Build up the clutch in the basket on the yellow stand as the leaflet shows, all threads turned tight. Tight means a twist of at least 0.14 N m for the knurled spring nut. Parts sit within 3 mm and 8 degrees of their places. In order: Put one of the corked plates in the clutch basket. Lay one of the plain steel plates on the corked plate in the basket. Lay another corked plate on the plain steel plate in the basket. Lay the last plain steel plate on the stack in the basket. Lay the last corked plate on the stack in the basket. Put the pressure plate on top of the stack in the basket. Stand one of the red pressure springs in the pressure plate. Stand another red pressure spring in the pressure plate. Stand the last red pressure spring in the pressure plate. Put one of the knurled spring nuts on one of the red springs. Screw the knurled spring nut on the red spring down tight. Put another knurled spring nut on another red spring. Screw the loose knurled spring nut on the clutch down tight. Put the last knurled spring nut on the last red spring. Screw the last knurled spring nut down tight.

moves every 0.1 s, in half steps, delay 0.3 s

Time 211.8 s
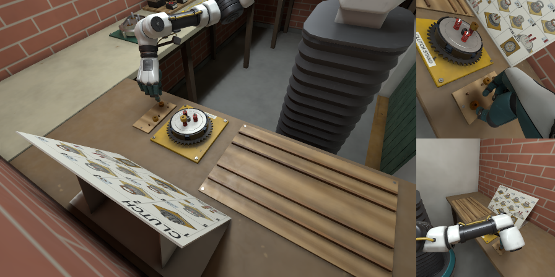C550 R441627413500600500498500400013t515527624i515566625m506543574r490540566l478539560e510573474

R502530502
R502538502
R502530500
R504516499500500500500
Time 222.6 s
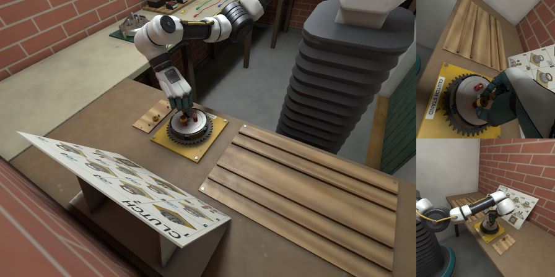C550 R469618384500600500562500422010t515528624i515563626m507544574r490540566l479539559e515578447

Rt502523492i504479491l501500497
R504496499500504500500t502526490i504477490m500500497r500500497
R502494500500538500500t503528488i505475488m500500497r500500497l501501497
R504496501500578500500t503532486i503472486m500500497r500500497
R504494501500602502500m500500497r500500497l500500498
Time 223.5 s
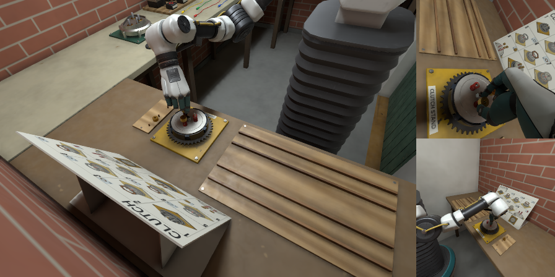C550 R469618384500600501515501401005t513532623i518560624m507544568r491540560l479540554e520586462

R502494500500612502500t505521492i503480492m500501498l500501499
R502494502500612502500t504519493i504482493r500501499l500501499
R502494502500612502500t503518494i503483494m500501499
R502496502502610500500t503516494r500502499l500501499
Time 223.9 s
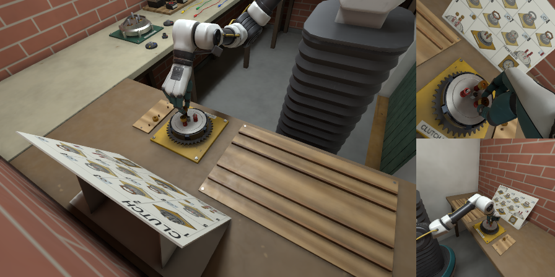C550 R469618383501600500444500417005t515532623i515560625m507544564r490540557l479541552e532596460

R504496501502612500500t503516495i501483493
R504496501502612500500t503515495i502483493
R504496501502608500500
R506494501502578500500t502517494i504481492
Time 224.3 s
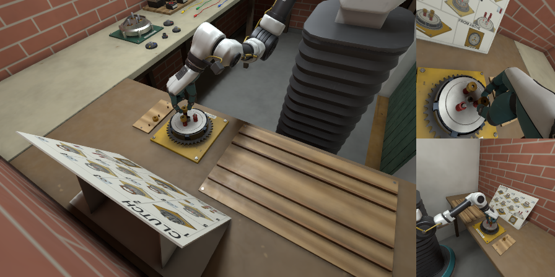C550 R468618383500600499402500479006t516532623i516561625m507545563r490542556l478542551e544599442

R506494501502536500500t502520493i504478491
R506494501502510498500t502521492i504476490
Rt503524491i504474489
Rt502524491
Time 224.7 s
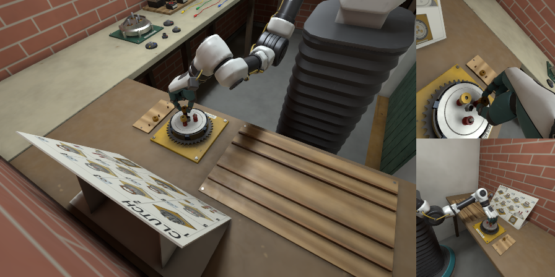C550 R468618384499600499408499540006t516533623i517561625m507545563r490542556l478542551e545595430

R504496501500500500500t502523491i505474489
hold
hold
hold
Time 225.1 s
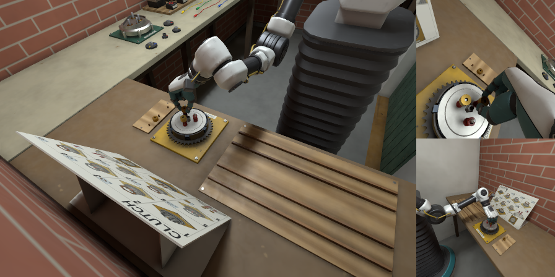C550 R468618383499600499409499541005t517534623i515561625m507545562r490542556l478542551e545594429

R502496500500500500500
hold
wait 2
R504496501502512498500t501519493i504479491
R507496503504522497500t500507498i501492498
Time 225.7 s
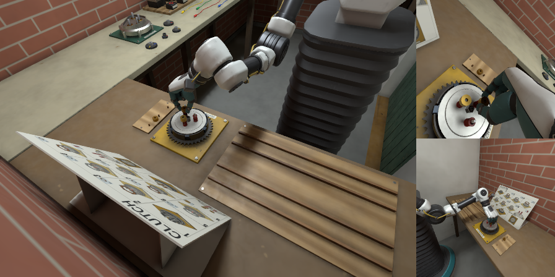C550 R468618383498600499409499542005t517533623i516561625m507545562r490542556l478542551e545594429

R507496503502508498500t500499500i500501500
R506496501500478498500t500497500i499503500
R507496503500438498500t500497500
R505496503500408500500
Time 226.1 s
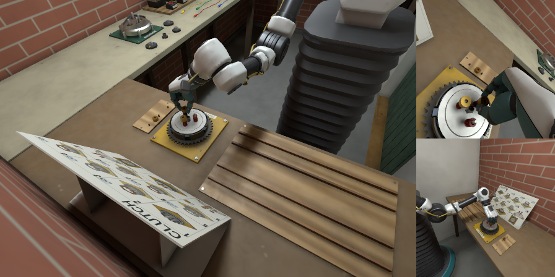C550 R468618383499600500413499549007t516532624i516563626m507545562r490542556l478542551e544593427

R502496502500394500500
R502496500500390500500
R502496500500388500500
R504498499500388500500
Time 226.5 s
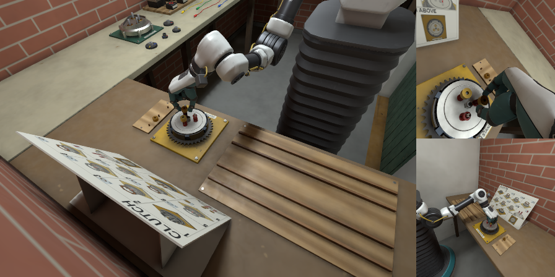C550 R469618384500600500400500497010t516530624i515565625m507545562r490542556l478542551e544599440

R504496499498390500500
R504496499498390498500t499498500i500501500m500499505r500500503l500498504
R502496502498388498500m500499504r500499504l500499503
R500496500500390498500m500497505r500499503l501497504
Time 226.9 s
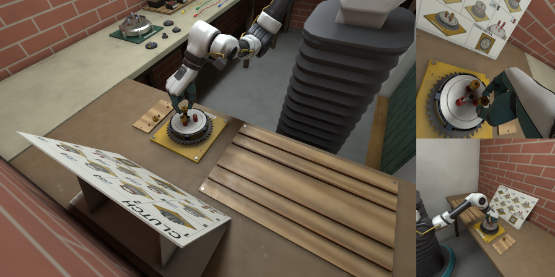C550 R469618384500600501430501429010t516530624i515565625m507545562r490542556l478542551e534597458

R500494500500392498500t499499501m499499506r500497504l501498503
R502494500500392498500r500498504l501499503
R502496500498392498500m500501504
R500496500498394498500m500500502r500500502l500500502
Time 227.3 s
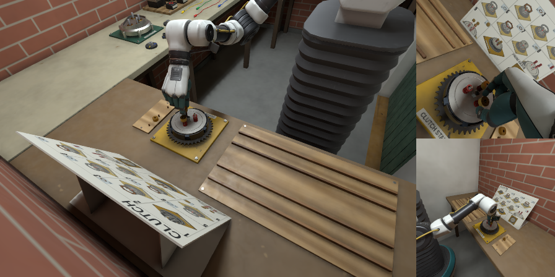C550 R469618384500600501498501400012t515528624i515566625m507542569r490541560l479539555e521587463

R502494500498428500500m500500502r500500502
R504494499500466500500m500501502l500500502
Rr500500502
Rr500501501
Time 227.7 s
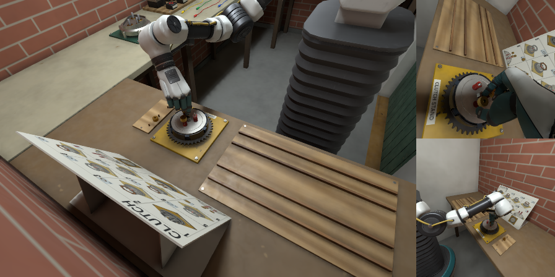C550 R468618383500600500560500420012t515527625i515566625m506543573r490540564l478539558e515578447

hold
hold
Rt500506500i500496500
hold
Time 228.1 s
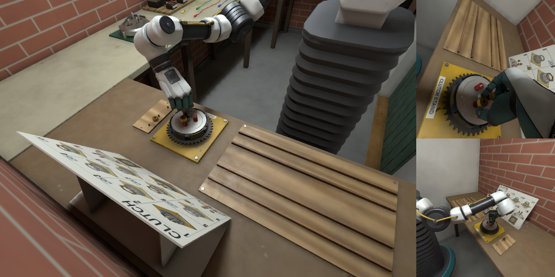C550 R469618384500600500563500422013t515527625i515566625m506544574r490540566l478539559e515577446

Ri500495500
Rt501507498i501495499
R504496499500504500500t501512496i502491497m500500497r500500497l501500497
R504496499500538500500t501510496i501493497
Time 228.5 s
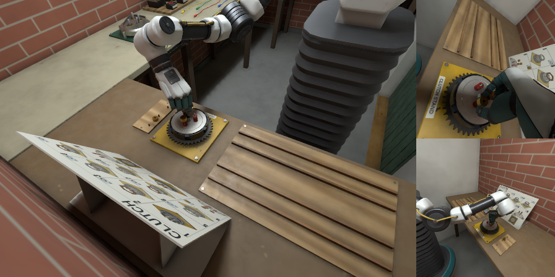C550 R468618384500600500562500422008t515530625i515563625m506544574r490540566l478539559e515577446

R504496499500578502500t501513496i501490497m500500497r500500497
R506494501498602502500t501518495i501487496m500500497r500500497l501501497
R506494501498608500500t503525491i504480492m500500497
R504496499498608500500t504526491i504478491m500500497r500500497
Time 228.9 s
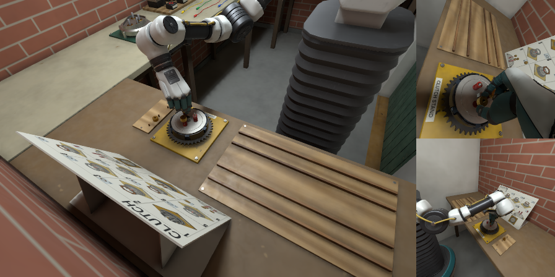C550 R468618384500600501541501409006t515531624i516561625m507544571r490540563l479539557e516581454

R504496497500610500500t505521493i503481493m500500497r500500497l500500498
R504494497500612500500t506518494i500484494m500500497l500500498
R504496499500612500500t507516495i501487495m500500497r500501498l500500498
R504496499500612502500t507513496i500489496m500500497r499501498l500501499
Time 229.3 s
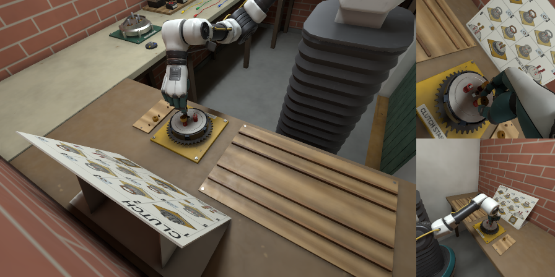C550 R468618384500600500470501405005t512533624i517561625m507544567r490540559l479540554e525591465

R504496499502614502500t506512497i501490497l500501499
R504496499502614502500t504511497i501490497m500501498r499501499
R504496499502612500500t504512497i502488497l500501499
R504496497502612500500t503511497i502489497r500502499
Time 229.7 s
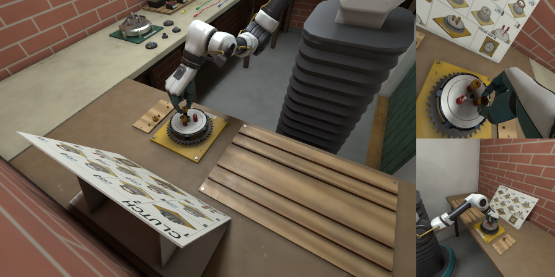C550 R468618384500600499412500452005t515533624i515562625m507544564r490541557l479541552e539599452

R502496498502608500500
R504494499502578500500t502508497i501491497
R504494499t503507498i501492498
R504494499502510500500i501493498m500500501
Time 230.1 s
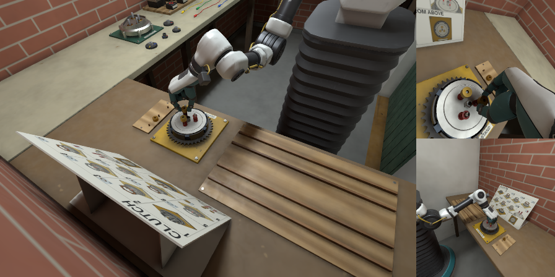C550 R468618384500600499403500525006t515533624i516562626m507545563r490543556l478542551e545596433

Rt502509498i501490497l500500501
R504494499502500500500t502510498i501489497
hold
Rt502509497i501490497m500500499l500500499
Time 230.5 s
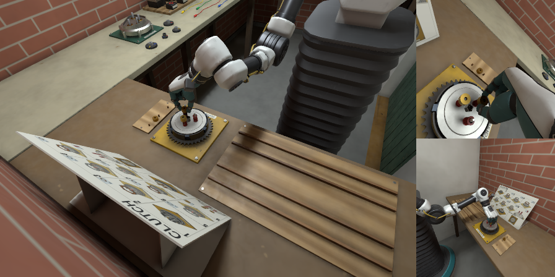C550 R468618384500600500409500541006t516533624i515563625m507545563r490543556l478542551e545594429

R504496499500504500500t501505498i501494498l500500499
R504496499500518500500t500501500i500499500m500500501l501500500
R504496499500520500500t500498500i500502500m500500501l500500501
R504494499500500500500t501496500i500503500
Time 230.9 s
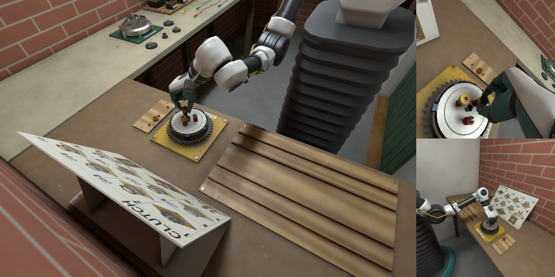C550 R469618384500600500409500542006t515533624i515563626m507545563r490543556l478542551e545594429

R502496502500466500500t501496500i500503500
R503498504500428500500
R503498504500402500500t500497500i500501500r500500501
R503496504500392500500i500499500m500499505r500500503l500500502
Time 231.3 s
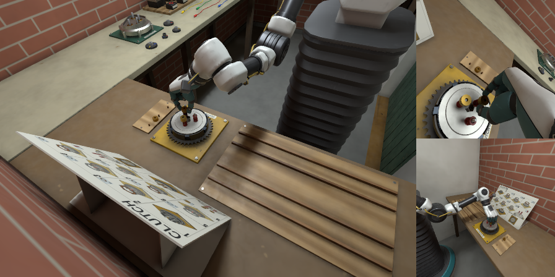C550 R469618383500600500409500541011t516529624i515567626m507545564r490543556l477542552e545594429

R502494502500390500500t499499500m500498507r500498506l501498505
R502496500498388500500m500498505r500499503l501499503
R504496497498388500500m500499504r500497504l502498504
R504496499498390500500r500498504l501499503
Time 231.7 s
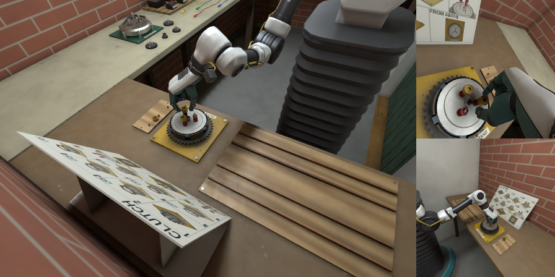C550 R469618384500600501404500473013t516527624i515567626m507544568r490542559l477541554e542599446

R504496499500388500500r500499505l501499503
R502496500500388498500m499500502r500500502l500500502
R502496500500390498500r500501501
R500494500498392498500m500501502
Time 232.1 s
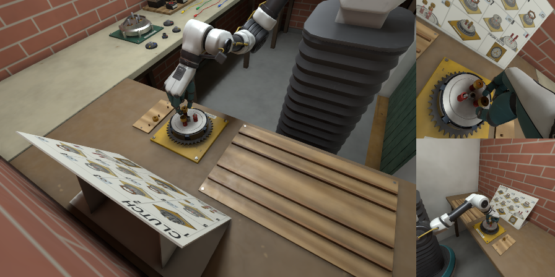C550 R469618384499600501449500414013t515527625i515567626m507542572r490540565l479539558e529594463

R502496500498392498500
R500494500500390498500m500501501
R502494500500402498500
R504494499500440500500
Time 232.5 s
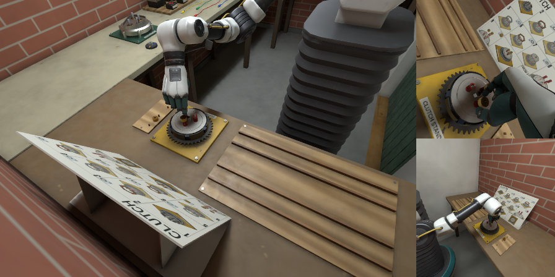C550 R469618384499600501522501402013t515527625i515567626m507543574r490540566l479539559e518584459

R504496501500476500500
R505496503
hold
hold
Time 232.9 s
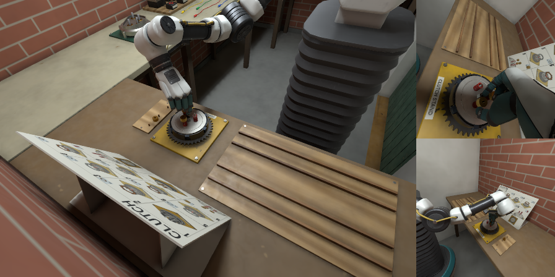C550 R469618383500600500563500422013t515527625i515567626m506543574r490540566l479539559e515578446

hold
Rt500504500i500496500
Rt501512497i502487496m500500499r500500499l500500499
Rt500505500i500495500m500500501r500500501l501500500
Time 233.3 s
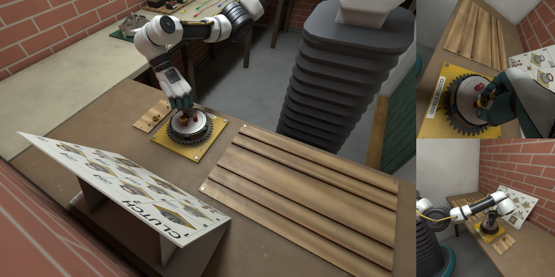C550 R469618384500600500563500422013t515527625i515567626m506543574r490540566l479539559e515577446

Rt501513496i502489496m500500499r500500499l500500499
Rt502522492i503479492m500500497r500500497l500500497
Rt502526490i504476489l501500497
R502496500500512500500t502524491i504478491m500500497r500500497
R502496500500550500500t502523492m500500497r500500497l501501498
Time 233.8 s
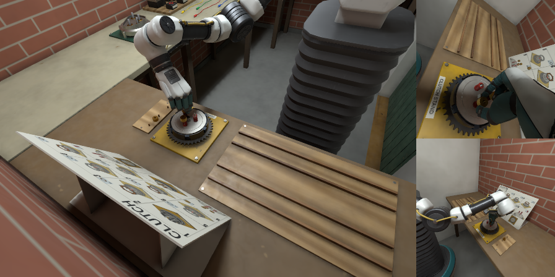C550 R469618384500600500563500422007t515530624i516561625m506543573r490540565l479539559e515577446

R504496499500588502500t502520493i499483493m500500497l500500498
R502494500498606502500i501482493m500500497r500500497l500500498
R502496500498608502500t502519494i502483494m500500497r500501497l500500498
R502496500498608500500t502516495i502486495m500500497l500501498
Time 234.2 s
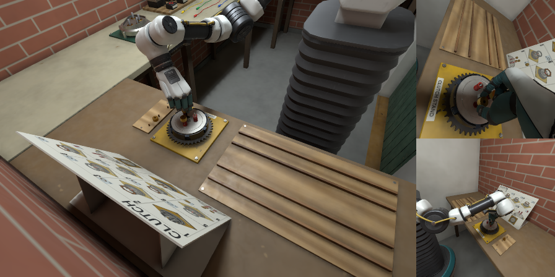C550 R469618384501600501545501411005t515531624i517559625m506544569r490540561l479540555e517582455

R502496500500610500500m500500497r500501498l500501498
R502496500500610500500t502514496i502487496r500501498
R502496500500610500500t502513496m500501498l500501499
R502496502500612502500t502512496i502488496r499501499l500501499
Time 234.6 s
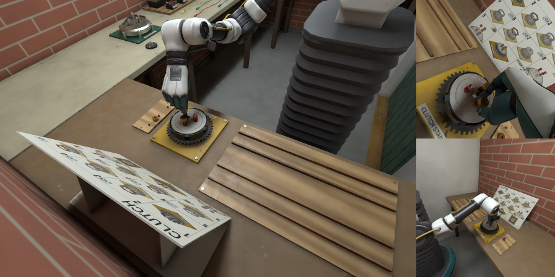C550 R469618384500600500472500404006t515532624i516560625m507544565r490541558l479540553e526592464

R502496502502612502500t502511497i502488496m500501499r499501499
R502496502502612500500t502510497i502489496
R504496501502612500500
R505496503502612500500r500501500
